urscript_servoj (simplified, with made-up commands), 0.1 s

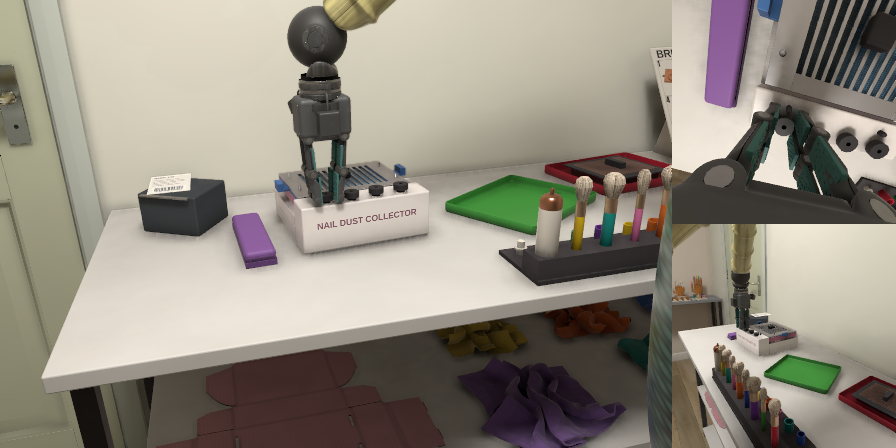R joints 131 2 41 97 -42 -51 71, 714 98 106, 0 0 -100, -24 -97 0, 22. Torso joints 532. Base. Camera -53 512 387, 81 -46 -37, -50 -86 -4
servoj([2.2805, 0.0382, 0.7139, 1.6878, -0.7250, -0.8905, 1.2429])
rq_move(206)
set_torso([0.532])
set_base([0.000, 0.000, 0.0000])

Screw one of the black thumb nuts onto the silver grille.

servoj([2.2847, 0.0397, 0.7156, 1.6877, -0.7223, -0.8944, 1.2412])
rq_move(213)
